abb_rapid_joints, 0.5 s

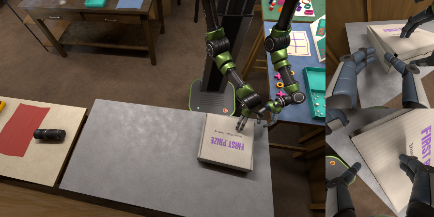R joints -32 31 54 21 -92 54, 571 101 894, 33 -4 -94, 86 -40 32, 87, tips 0 -52 146, 12 51 147, -12 55 146. L joints 26 4 66 75 -92 -9, 565 215 906, 82 -48 -31, -50 -87 0, 20, tips 0 19 146, 12 -17 147, -12 -18 146. Torso joints 757. Base. Camera 1068 -213 1943, -45 -15 -88, -15 98 -9
T_ROB_R: MoveAbsJ [-32.3,31.0,53.7,20.7,-92.5,53.7], vmax, fine, tool0;
T_ROB_R: g_MoveTo 87.4;
T_ROB_R: Set_thumb [0.0,-51.9,145.5];
T_ROB_R: Set_index [11.5,50.7,146.8];
T_ROB_R: Set_middle [-11.5,54.5,146.2];
T_ROB_L: MoveAbsJ [25.6,3.8,66.2,74.9,-91.7,-9.4], vmax, fine, tool0;
T_ROB_L: g_MoveTo 20.0;
T_ROB_L: Set_thumb [0.0,19.4,146.0];
T_ROB_L: Set_index [11.5,-17.4,146.6];
T_ROB_L: Set_middle [-11.5,-18.0,146.4];
Set_torso [757.2];
Set_base [0.0,0.0,0.0];

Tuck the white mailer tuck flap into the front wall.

T_ROB_R: MoveAbsJ [-31.9,33.3,47.3,22.2,-90.8,52.3], vmax, fine, tool0;
T_ROB_R: g_MoveTo 86.7;
T_ROB_R: Set_thumb [0.0,-52.4,145.5];
T_ROB_R: Set_index [11.5,51.3,146.8];
T_ROB_R: Set_middle [-11.5,50.3,147.5];
T_ROB_L: MoveAbsJ [29.4,1.6,72.4,73.9,-96.4,-6.5], vmax, fine, tool0;
T_ROB_L: g_MoveTo 19.3;
T_ROB_L: Set_thumb [0.0,19.2,145.9];
T_ROB_L: Set_index [11.5,-17.7,146.7];
T_ROB_L: Set_middle [-11.5,-18.4,146.3];
Set_base [0.1,0.0,0.0];
